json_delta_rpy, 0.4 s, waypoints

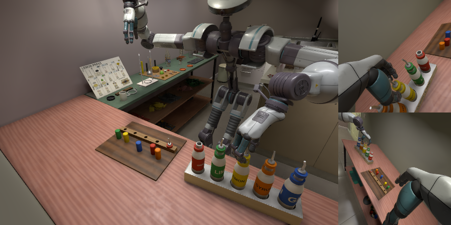R 539 -363 516, 0 0 -100, 74 68 0, 119, tips 21 -14 152, 30 130 154, 6 130 155. L 646 490 232, 0 3 -100, -99 14 0, 44, tips 22 -26 153, 34 -90 155, 9 -90 154. Base. Camera 1130 661 677, -55 -66 -52, -75 66 -4

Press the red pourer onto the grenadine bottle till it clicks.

{"right": {"position": {"x": -0.3, "y": -0.5, "z": 0.0}, "thumb": {"thumb_x": 0.0, "thumb_y": 0.1, "thumb_z": 0.0}, "index": {"index_x": 0.0, "index_y": -0.1, "index_z": 0.0}}, "left": {"position": {"x": 0.2, "y": -7.0, "z": 81.8}, "rotation": {"roll": 0.0, "pitch": -0.1, "yaw": -1.0}, "thumb": {"thumb_x": 0.2, "thumb_y": 0.4, "thumb_z": 0.3}, "index": {"index_x": -0.1, "index_y": 0.1, "index_z": 0.0}, "middle": {"middle_x": 0.0, "middle_y": 0.1, "middle_z": 0.0}}, "base": {"forward": 0.1, "left": 0.0, "turn_left": 0.0}}
